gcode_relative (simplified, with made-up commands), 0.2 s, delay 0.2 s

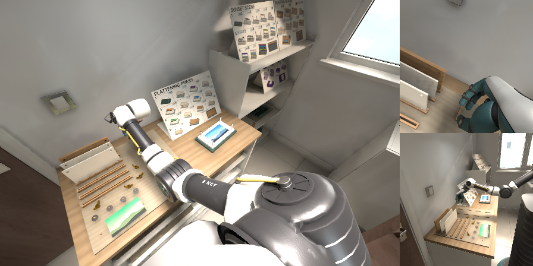R 669 -115 157, -1 25 -97, 100 0 -1, 16, tips 15 31 124, 24 63 125, 6 62 126, -10 40 66, -21 39 59. Base. Head -40 46. Camera 57 -54 707, 53 -44 -72, -64 -77 0

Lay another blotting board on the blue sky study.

G91 G1 X2.1 Y5.2 Z0.9 A0.0 B0.0 C0.0 S16.3
